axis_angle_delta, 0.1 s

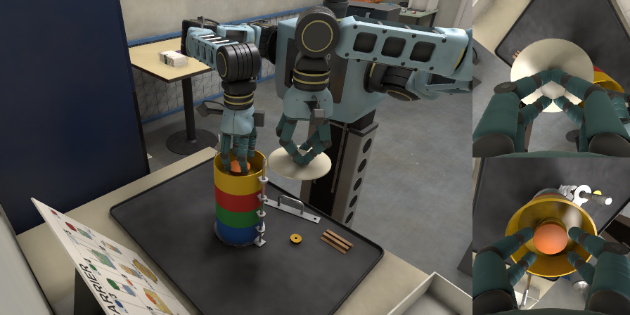R 460 64 220, -2 1 -100, -86 -52 1, 42, tips 19 -29 131, 19 29 131, -19 29 131, -19 -29 131. L 435 208 293, 0 0 -100, 72 -70 0, 0, tips 20 5 129, 19 -6 129, -19 -6 129, -19 11 130. Base. Camera 891 513 629, -57 -61 -55, -73 69 0

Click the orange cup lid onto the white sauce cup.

right position: 0.0 0.0 0.1; rotation: -0.35 -0.93 -0.11 1.0; gripper: 4.3; thumb: 0.0 0.0 0.0; index: 0.0 0.0 0.0; middle: 0.0 0.1 0.0; ring: 0.0 0.0 0.0
left position: 0.0 0.0 0.0; thumb: -0.1 -1.3 -0.7; index: 0.0 2.1 -1.3; middle: 0.0 2.2 -1.4; ring: 0.0 -2.5 -1.4
base: 0.0 0.0 0.0
